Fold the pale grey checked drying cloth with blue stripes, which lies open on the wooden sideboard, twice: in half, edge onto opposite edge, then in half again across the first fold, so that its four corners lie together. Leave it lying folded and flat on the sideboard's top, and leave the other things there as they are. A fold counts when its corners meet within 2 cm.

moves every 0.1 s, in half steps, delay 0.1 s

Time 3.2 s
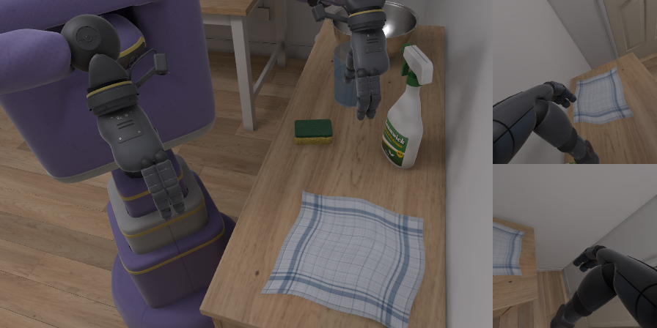C544 R464598345501600500546500411083t517489604i526592607m507592607e379552343 L542614407496600506489494599082t517511604i526408607m507408607e536594497

L464604464502534499500e486538471
L459598467499532498500e488530474
L458590473498530497500e488530474
L458580477499528496500e488528474
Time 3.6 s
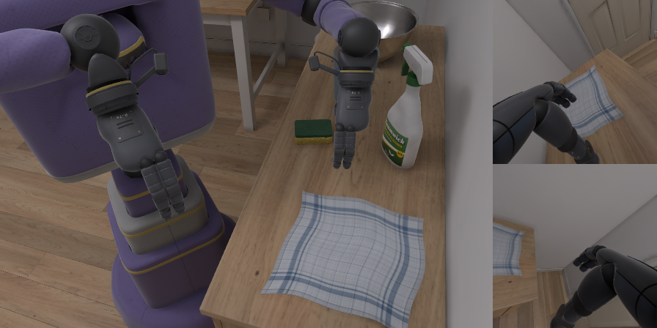C544 R463598345501600500546500411083t517489604i526592607m507592607e379552343 L534637399497600507514493599082t517511604i526408607m507408607e533602491

L462566482499524496500e489522476
L467552486499520496500e489518481
L474536491499514498500e492514484
L482520495499508498500e495508489
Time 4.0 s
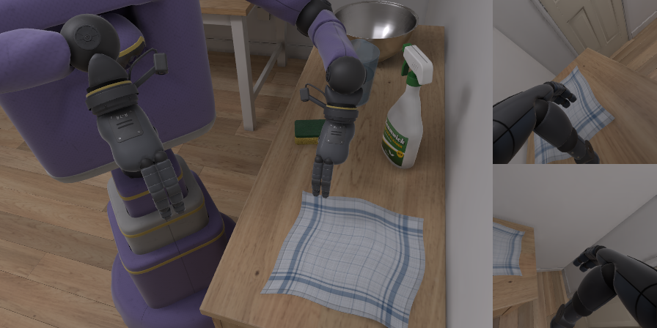C544 R463598345501600500546500411083t517489604i526592607m507592607e379552343 L527651395502600507530493595082t517511604i526408607m507408607e531607486

hold
hold
L498496501500500500500
hold
Lt500497501i500503500m500503500
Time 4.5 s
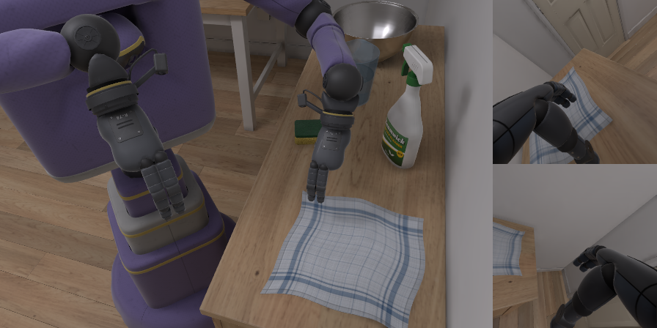C544 R463598345501600500546500411083t517489604i526592607m507592607e379552343 L526653394502600507532493594082t517511604i526408607m507408607e530608486

L493504497t500489501i500512500m500512500
L491512494500502500500t500489501i500512500m500512500
L490518492500504500500t500487500i500512500m500512500
L493520493t500489500i500512500m500512500
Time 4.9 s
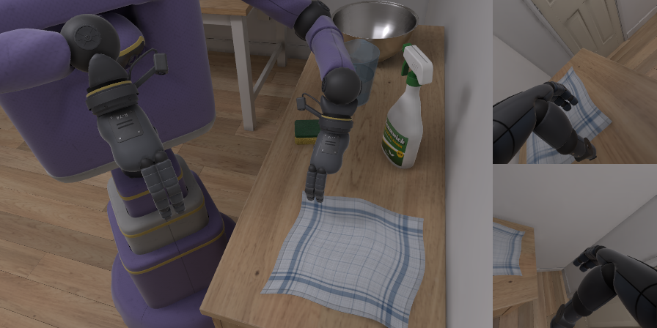C544 R463598345501600500546500411083t517489604i526592607m507592607e379552343 L525655393502600507533493594066t517501606i526419607m507419607e529609485

L495522496500504500500t500488500i500512500m500512500
L496522498t500493500i500504500m500502500
L496520498500502500500t500498500i500502500m500502500
L496522501500502500500t500495499i500505499m500503499
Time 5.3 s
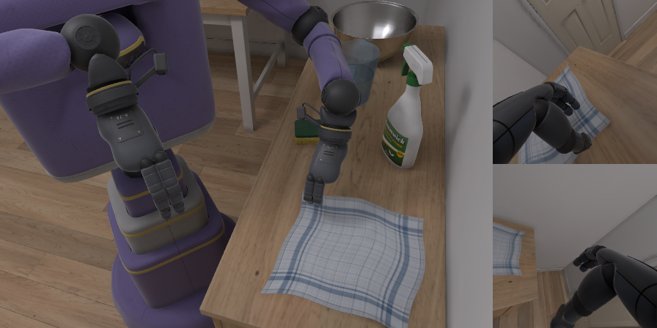C544 R463598345501600500546500411083t517489604i526592607m507592607e379552343 L524660392502600507536493593044t517489606i526429607m507429607e528611483

L496522501t501485498i500513498m500507499
L498520501t500498500i500502500m500501500
L498518501m500499501
L497516502m500497501
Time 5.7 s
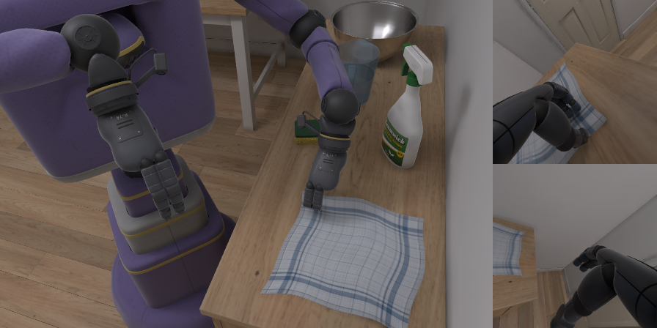C544 R463598345501600500546500411083t517489604i526592607m507592607e379552343 L524666392502600507536493593032t517482605i526434606m507434606e526613482

L492510513i500499500m500499500
L486504526t500502500
L481502539
L479502548502502499500
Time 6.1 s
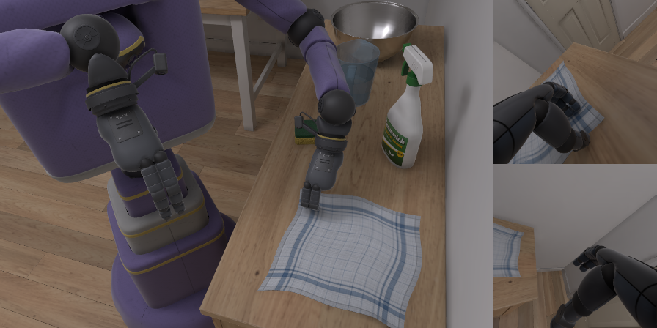C544 R463598345501600500546500411083t517489604i526592607m507592607e379552343 L522667395502600506536494593038t517487605i526432606m507432606e526613484

R498498501 L477502552
L475504555
L472504562
L470504566
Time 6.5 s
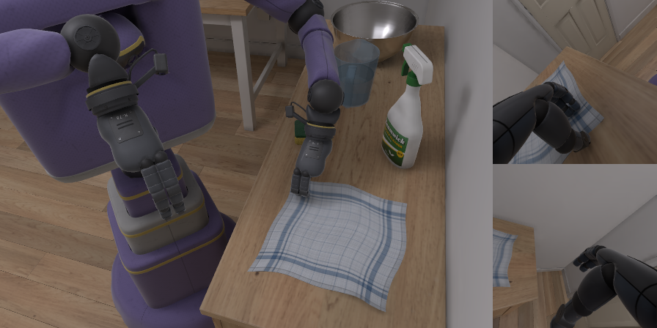C544 R463598345501600500546500411083t517489604i526592607m507592607e379552343 L518667405502600505536494593039t517487605i526432606m507432606e526610494

L473508561493500504500
L480512549481502511500i500500501m500500501e492474556
L488510532484502508500
L494508516
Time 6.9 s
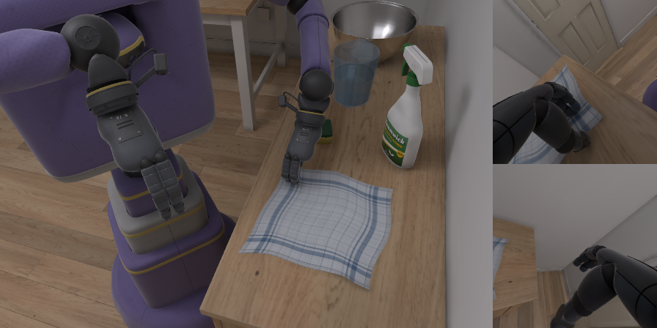C544 R463598345501600500546500411083t517489604i526592607m507592607e379552343 L514667415498600496537505593038t516485605i526432607m507432607e526603507

L496510508500500500500
Lt503504501
Li500500499m500500499
Lt503500501i500505499m500505499
L495508503t502497501i500506500m500506500
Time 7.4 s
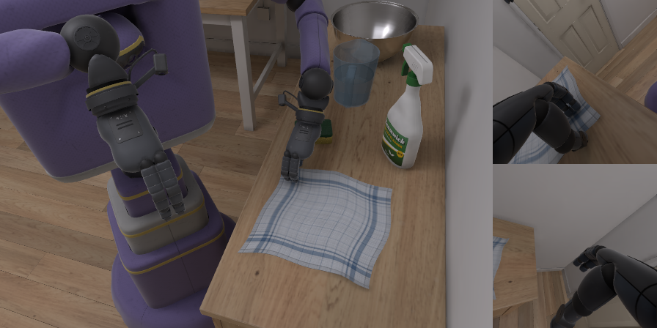C544 R463598345501600500546500411083t517489604i526592607m507592607e379552343 L514667416498600495537505593036t515484605i526432607m507432607e526602508

L494506502i500505500m500505500
L493504500t502497500i500505500m500505500
L492506498t502496500i500505500m500505500
L492506496t502495500i500505500m500505500
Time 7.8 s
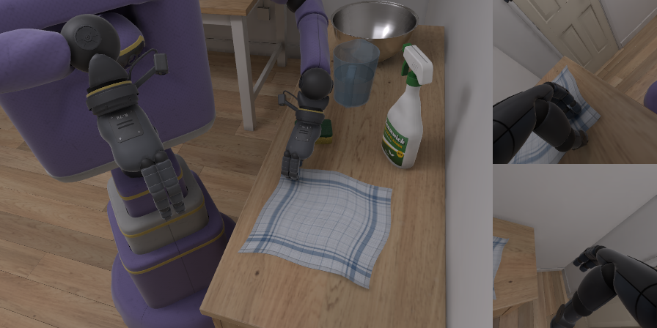C544 R464598345501600500546500411083t517489604i526592607m507592607e379552343 L514667416499600496537505593030t515484606i526438607m507438607e526602508

L492506496t502499500i500505500m500505500
L492506496i500505500m500505500
L492506496i500505500m500505500
L492504496i500505500m500505500
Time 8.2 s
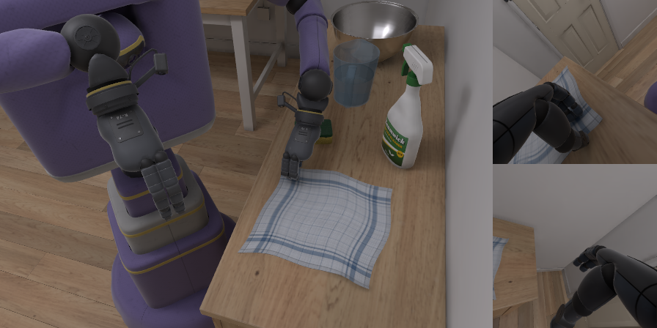C544 R463598345501600500546500411083t517489604i526592607m507592607e379552343 L513667415499600496537505593026t515487606i526445607m507445607e526603507

L492504496i500505500m500505500
L492504496t502496500i500505500m500505500
L493504497i500505500m500505500
L493504497i500505500m500505500
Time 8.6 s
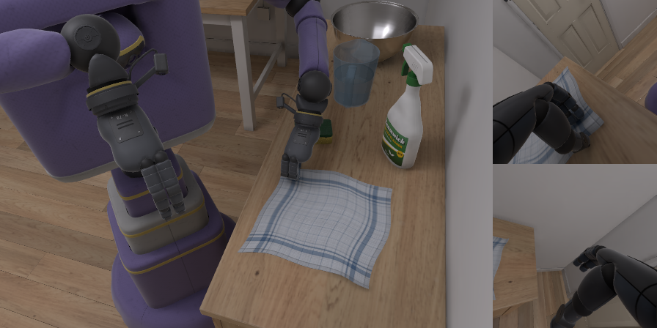C544 R463598345501600500546500411083t517489604i526592607m507592607e379552343 L513667413498600496537505593022t515489606i526451607m507451607e525605506

L493504497i500505500m500505500
Li500505500m500505500
Lt501492499i500502499m500502499
L496504501t502480497i500508496m500504498
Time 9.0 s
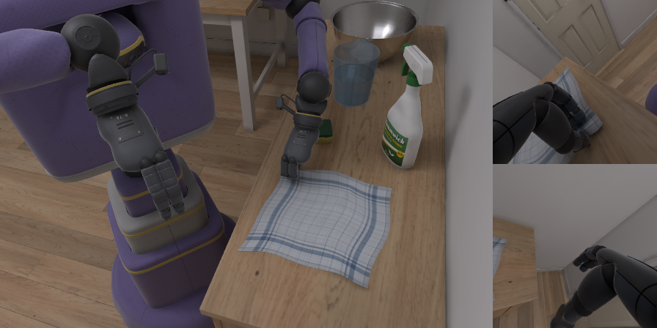C544 R463598345501600500546500411083t517489604i526592607m507592607e379552343 L512667412498600495537505593016t516488606i526457607m507457607e525605506

Lt503470493i500514492m500507496
L493486497t504468490i500516490m500508496
L493460493t503476491i500514491m500507497
L488434479500500500500t502477491i500515491
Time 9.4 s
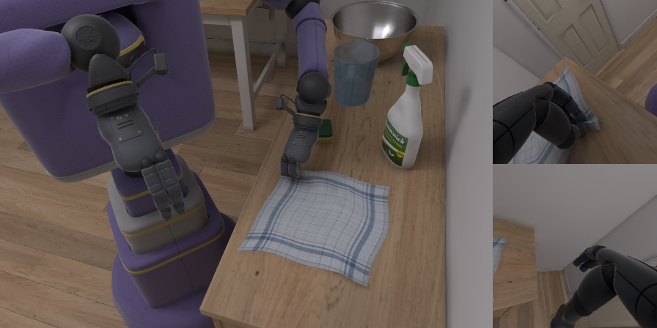C544 R464598345501600500546500411083t517489604i526592607m507592607e379552343 L512667412498600496537505593000t517474604i526462604m507462604e525605506

L482420462503500498500t502477491i500516491m500508497
L475424445505500497500t502475490m500508496
L469436432506500498500
L466452427t503474490
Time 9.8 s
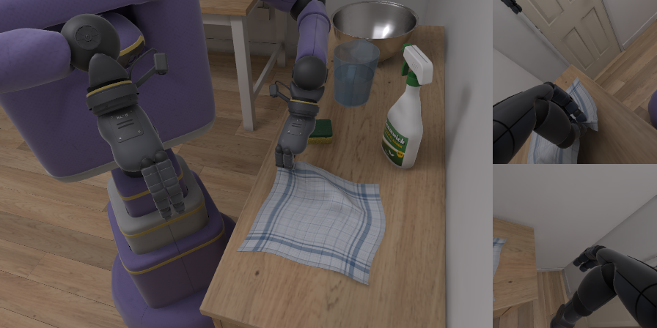C544 R464598345501600500546500411083t517489604i526592607m507592607e379552343 L509652404499600497537503593000t517474605i526463605m507463605e528606499

L468468430503500498500t503474489i500515489
L477482455
L489492483t503474489
hold
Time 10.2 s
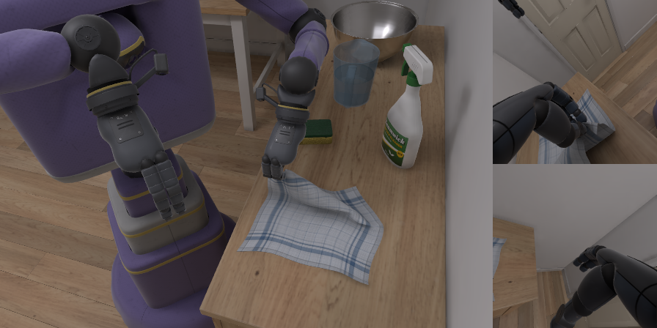C544 R464598345501600500546500411083t517489604i526592607m507592607e379552343 L503645391500600500537500593000t517473605i526462605m507462605e527613483

hold
hold
hold
L498496501
hold
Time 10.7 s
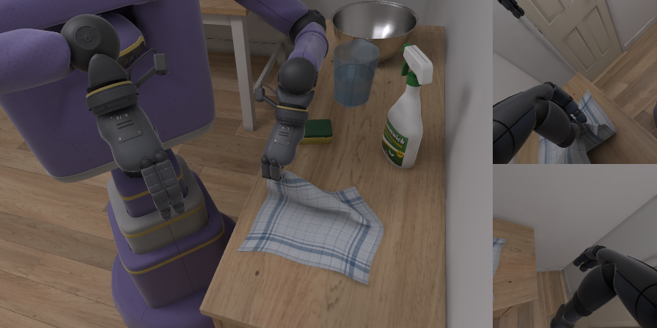C544 R463598345501600500546500411083t517489604i526592607m507592607e379552343 L502645390500600500537500593000t517473605i526462605m507462605e526613482

L497496502
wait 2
L483500475
L468506449502500499500
L463514433503500498500
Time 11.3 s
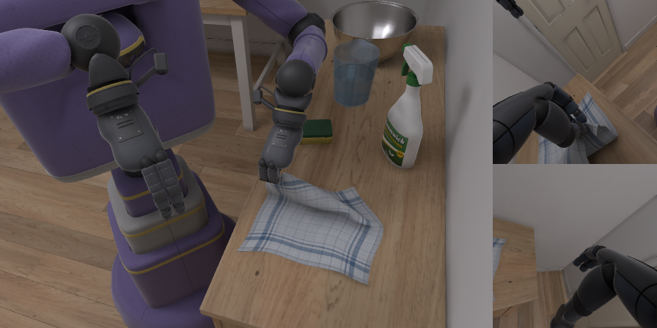C544 R464598345501600500546500411083t517489604i526592607m507592607e379552343 L500645387500600500537500593000t517473605i526462605m507462605e526614480

L461524430505502497500
L461538435
L465548444503500498500
L476550461
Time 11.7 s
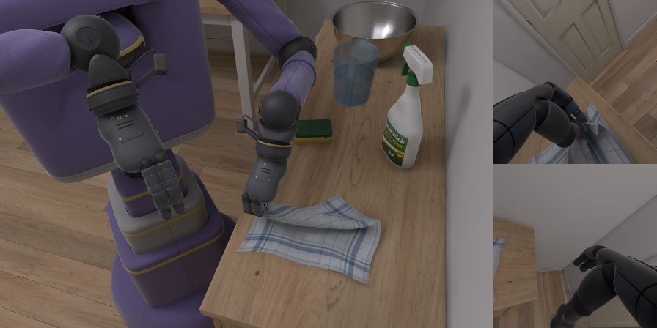C544 R464598345501600500546500411083t517489604i526592607m507592607e379552343 L492652372501600504538496592000t517473605i526462605m507462605e519620464

L483546475501500497500
L492540488
L495530496
L498516501500500500500
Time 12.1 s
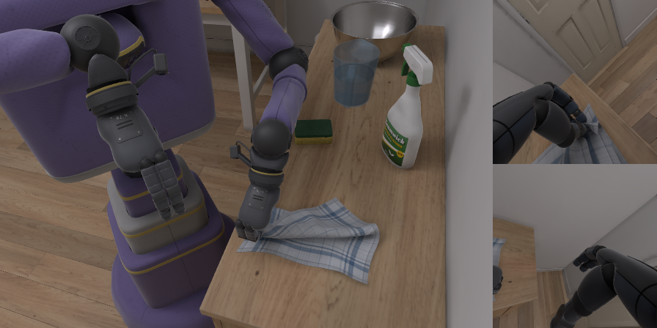C544 R463598345501600500546500411083t517489604i526592607m507592607e379552343 L489662367502600505538495592000t517473605i526462605m507462605e513623458

hold
hold
L498496501
hold
hold
L498496501
hold
L498496501
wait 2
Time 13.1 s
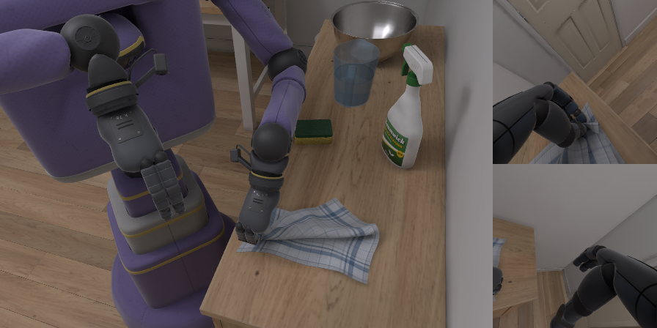C544 R463598345501600500546500411083t517489604i526592607m507592607e379552343 L489664367502600505538495592000t517473605i526462605m507462605e513623458

L499496498t502474490i500515490
L498496497t502481494i500507494m500501498
L495498496t500494499i500491500m500490500
L493498493t499505501i500482501m500485501
L493496486t500507501i500481501m500482501
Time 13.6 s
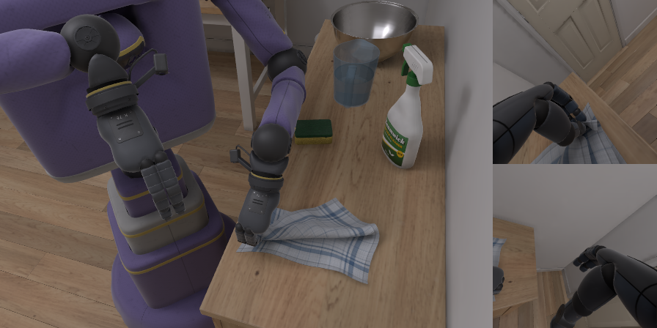C544 R463598345501600500546500411083t517489604i526592607m507592607e379552343 L489663366502600505538495592000t517471605i526459605m507459605e513623457

L489496481t500508501
L488496479i500494500m500494500
L490492478i500499500m500499500
L492482481
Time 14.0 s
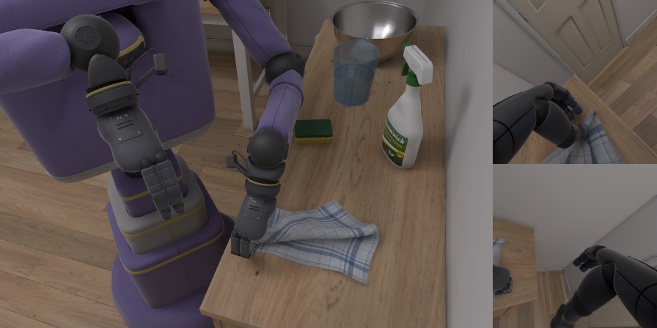C544 R463598345501600500546500411083t517489604i526592607m507592607e379552343 L487663362502600505538495592021t517477606i526441606m507441606e511623453

L496470491
L512460507498498501500
L531456525497496499500
L556460544496492501500
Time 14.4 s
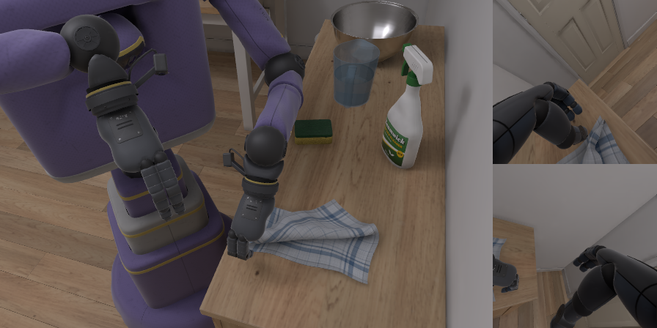C544 R463598345501600500546500411083t517489604i526592607m507592607e379552343 L487658360501600505538495593021t517478606i526442606m507442606e512622451

L574468557495490503500
L585476563495488503500
L588482564494486502500
L588488564494486502500
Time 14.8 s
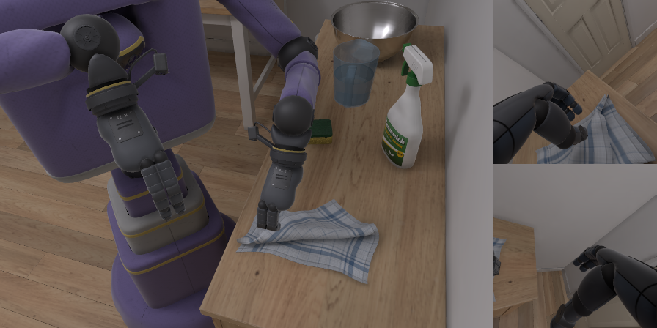C544 R463598345501600500546500411083t517489604i526592607m507592607e379552343 L503651371500600501531499595021t517478606i526442606m507442606e520618464

L587492565494488502500
L586498563494488502500
L581506559496490501500
L567516549498494501500
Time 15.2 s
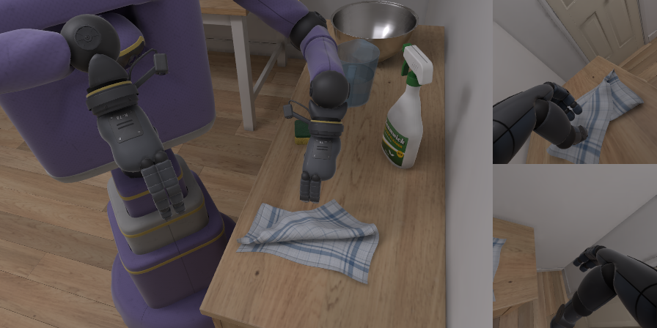C544 R464598345501600500546500411083t517489604i526592607m507592607e379552343 L522650385499600496521504598021t517478606i526442606m507442606e527612481

L546520537498496501500
L522514519
L504504507
hold
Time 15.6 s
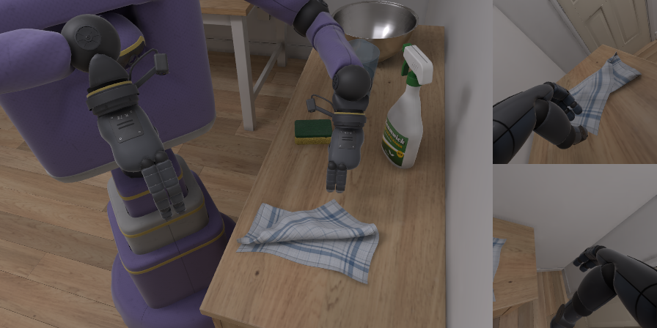C544 R464598345501600500546500411083t517489604i526592607m507592607e379552343 L533654392498600495518505598021t517478606i526442606m507442606e529608489

hold
L495514496t500509500i500491500m500491500
L494534494
L494544494501500497500
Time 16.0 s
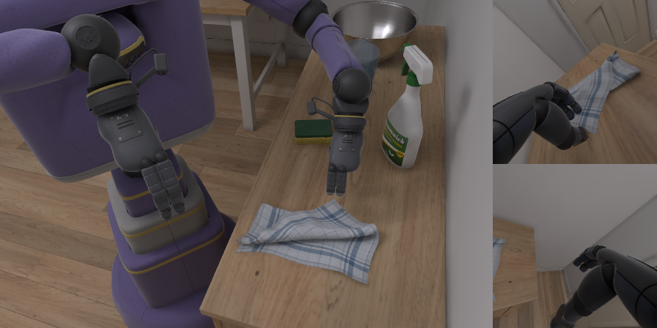C544 R464598345501600500546500411083t517489604i526592607m507592607e379552343 L533657392499600495518505598029t517482606i526437607m507437607e529609489

L496542498
L497532499
L497526502
L497518502
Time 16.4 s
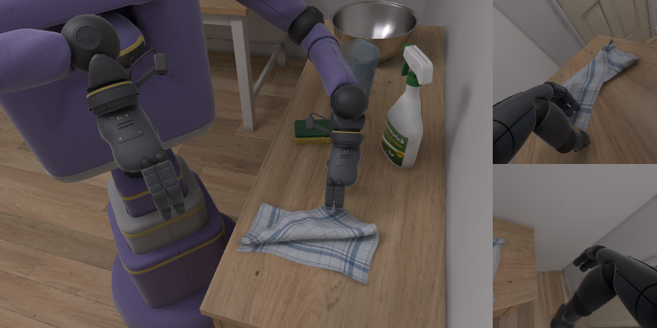C544 R464598345501600500546500411083t517489604i526592607m507592607e379552343 L533666391500600495518505598038t517487606i526433607m507433607e526613487

L498514501
L497506499
hold
hold
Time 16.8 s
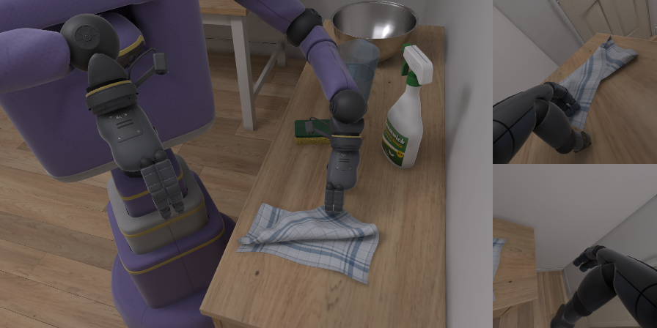C544 R463598345501600500546500411083t517489604i526592607m507592607e379552343 L533668391500600495518505598040t517488605i526433607m507433607e525614486

hold
L498504501t499493500i500505500m500505500
L496504498
L495504496t499494500i500505500m500505500
L495504496t500494500i500505500m500505500
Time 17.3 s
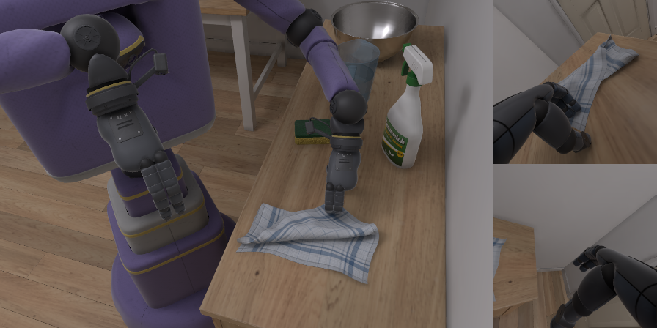C544 R463598345501600500546500411083t517489604i526592607m507592607e379552343 L533668391500600496518504598036t517488606i526436607m507436607e525614486

L497504495i500505500m500505500
L497504495t500494500i500505500m500505500
L495504496t500499500i500505500m500505500
L495504496i500505500m500505500
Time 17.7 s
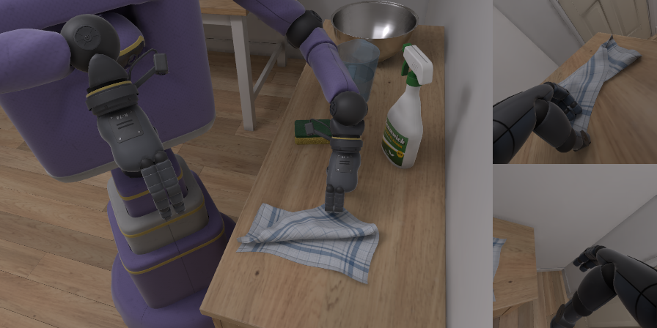C544 R463598345501600500546500411083t517489604i526592607m507592607e379552343 L532668389500600496518504598029t517487606i526442606m507442606e525614485

L494504494i500505500m500505500
L494504494i500505500m500505500
L497504495i500505500m500505500
L497504495i500505500m500505500
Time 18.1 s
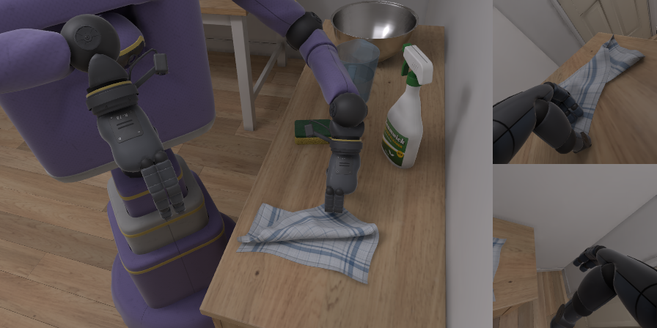C544 R463598345501600500546500411083t517489604i526592607m507592607e379552343 L532668388500600496518504598026t516490606i526448606m507448606e525615483

L495504496i500505500m500505500
L495504496i500505500m500505500
Li500505500m500505500
Li500505500m500505500
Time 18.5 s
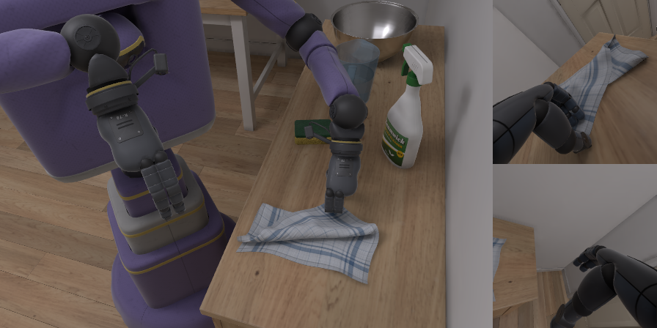C544 R463598345501600500546500411083t517489604i526592607m507592607e379552343 L532668387500600496518504598020t516490606i526454606m507454606e524615482

Lt500492500i500501500m500501500
L497502502t501481497i500506496m500503498
L494488502t502470493i500513492m500507496
L492472496t503465489i500518489m500510495
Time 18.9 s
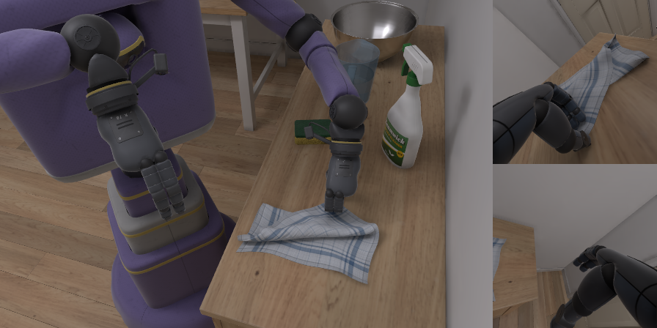C544 R463598345501600500546500411083t517489604i526592607m507592607e379552343 L532668387500600496518504598012t516485606i526458606m507458606e524615482

L494450484500496500500t502477491
L497440473500492500500m500507497
L501442458502490499500t503481492i500513492m500506498
L505450446502490499500i500513492
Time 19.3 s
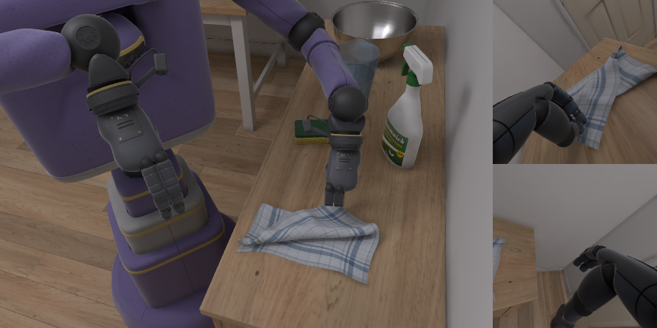C544 R464598345501600500546500411083t517489604i526592607m507592607e379552343 L531659383500600496515504599000t517469603i526464603m507464603e526614480

L505468453502492499500t503480492
L501486480t503479491i500509492m500502497
hold
Lm500502497
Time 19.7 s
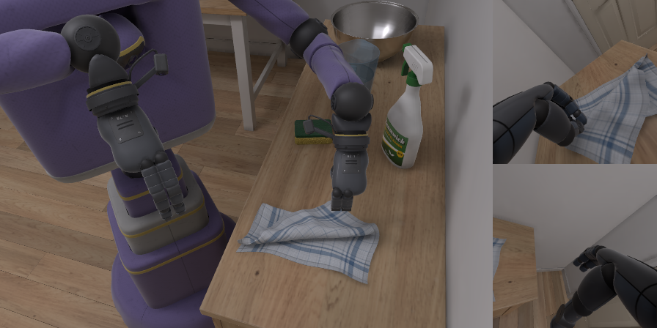C544 R464598345501600500546500411083t517489604i526592607m507592607e379552343 L532653375500600497510503599000t517468603i526464604m507464604e526613472

Lt502484494i500508494m500502499
Lt501491497i500504497m500499500
L496500508t500496498i500499499m500495501
L493502519t499509501i500484502m500482503
L493502526t499522502i500472503m500474503
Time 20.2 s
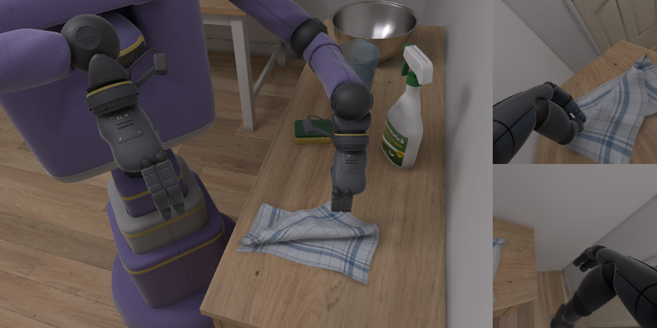C544 R464598345501600500546500411083t517489604i526592607m507592607e379552343 L532653375500600497510503599000t517467603i526460604m507460604e526613472

L493504526t499525502i500476502m500474502
L494506523498500501500t500518501i500481500
L494508523t500508500i500491499m500491499
L494510523
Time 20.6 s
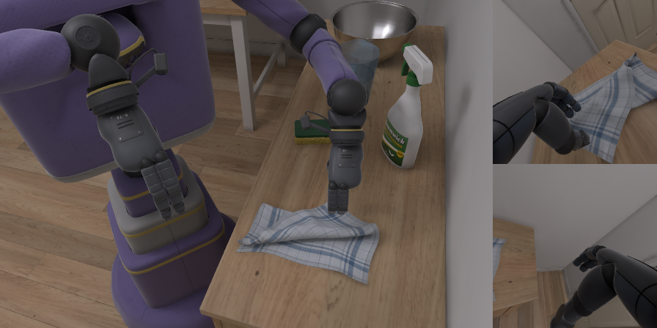C544 R464598345501600500546500411083t517489604i526592607m507592607e379552343 L531654381500600497510503599040t516489605i526433607m507433607e527613478

L494512523498502501500
L494514521t501500500
L495514518
L496516515499500498500
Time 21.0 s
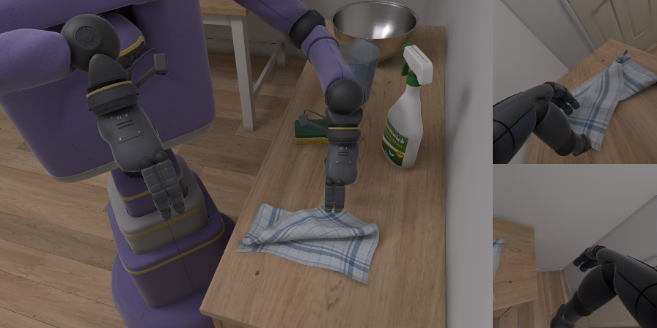C544 R464598345501600500546500411083t517489604i526592607m507592607e379552343 L531658385499600496511505599047t516491605i526428606m507428606e526613483

L496518512i500501500m500501500
L496522512
L497522509
L496522505
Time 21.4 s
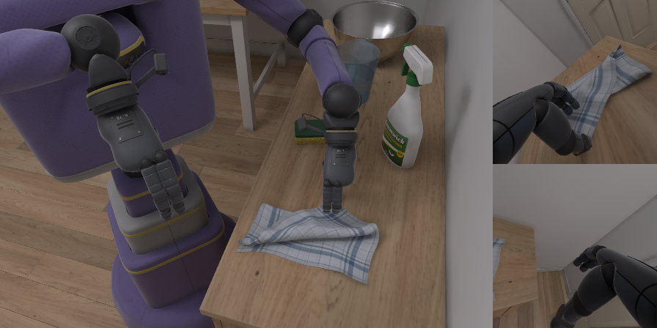C544 R464598345501600500546500411083t517489604i526592607m507592607e379552343 L530662388500600495511505599047t517491605i526429606m507429606e525614486

L497522502
L497520502
L497516502
L498510501
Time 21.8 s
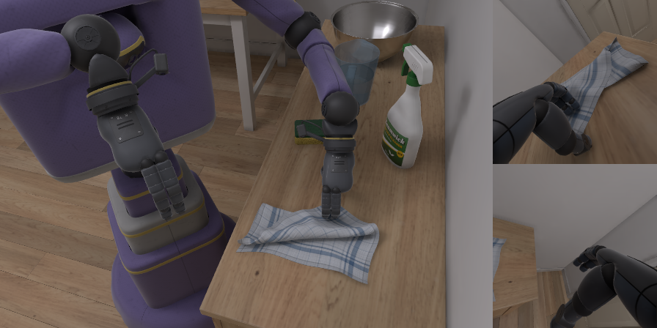C544 R464598345501600500546500411083t517489604i526592607m507592607e379552343 L530668389500600495510505599046t517491605i526429606m507429606e524615486

hold
Lt500498501
hold
Lt499496501i500502500m500502500
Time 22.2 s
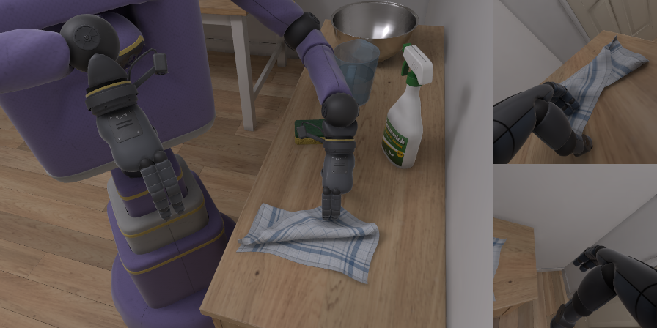C544 R463598345501600500546500411083t517489604i526592607m507592607e379552343 L530668388500600495510505599048t518492605i526429606m507429606e524615485

L497508502t499494500i500505500m500505500
L496506501t499495500
L496506498i500505500m500505500
L497506495i500505500m500505500
L497506495i500505500m500505500
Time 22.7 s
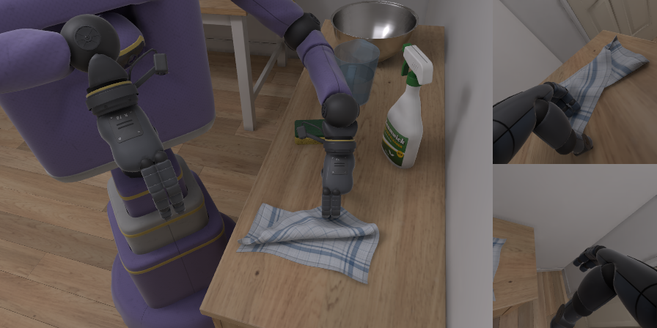C544 R463598345501600500546500411083t517489604i526592607m507592607e379552343 L530668388500600496510504599043t517493606i526434606m507434606e524616484

L497506495t500499500i500505500m500505500
L497506495i500505500m500505500
L495506496i500505500m500505500
L495504496t500498500i500505500m500505500
